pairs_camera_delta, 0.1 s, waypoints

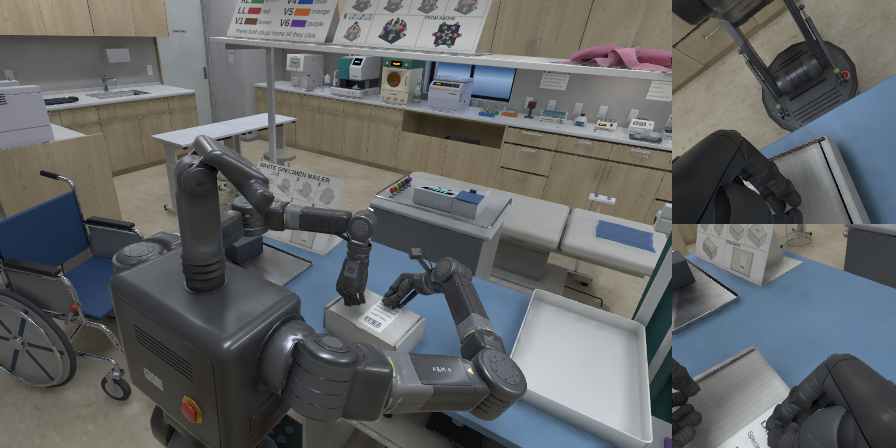R 146 218 1101, -67 70 24, 1 -32 95, 0, tips 15 41 124, 21 51 126, 4 50 125, -12 47 120, -25 51 108. L 42 200 1095, 16 63 76, 42 -74 53, 1, tips 16 -37 124, 21 -52 126, 4 -55 125, -13 -52 122, -28 -56 109. Base. Camera 788, 4 -89 -45

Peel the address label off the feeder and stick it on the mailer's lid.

R: position x=+0 y=+3 z=+1 rotation rx=+0.0 ry=-0.1 rz=-0.1 thumb thumb_x=+1 thumb_y=+3 thumb_z=-1 index index_x=-1 index_y=-3 index_z=-1 middle middle_x=+0 middle_y=-1 middle_z=+1 ring ring_x=-1 ring_y=+4 ring_z=+2 little little_x=-3 little_y=+3 little_z=+1 | L: position x=-2 y=+15 z=+12 rotation rx=-0.4 ry=-0.5 rz=+0.4 grip=-1 thumb thumb_x=-1 thumb_y=-4 thumb_z=+0 index index_x=+0 index_y=+1 index_z=+0 middle middle_x=+0 middle_y=+5 middle_z=+0 ring ring_x=+0 ring_y=+0 ring_z=+0 little little_x=+1 little_y=+2 little_z=+0 | base forward=+0 left=+0 turn_left=+0.0
